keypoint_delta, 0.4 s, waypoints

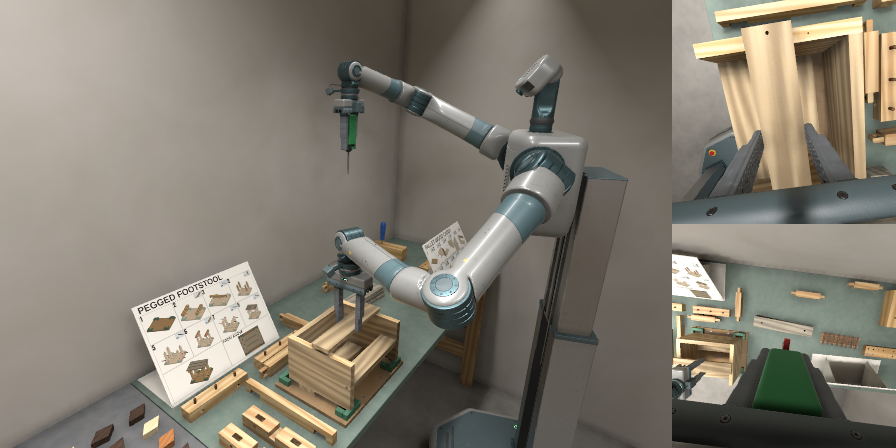R 48 161 1449, -1 100 0, 62 1 79, 42. L 44 627 997, 0 100 0, -81 0 59, 57. Base. Camera 823, 0 31 95, 100 -1 0

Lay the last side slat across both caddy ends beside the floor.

R500499500507500508494500492 L500509500508500493493500506 B500500500
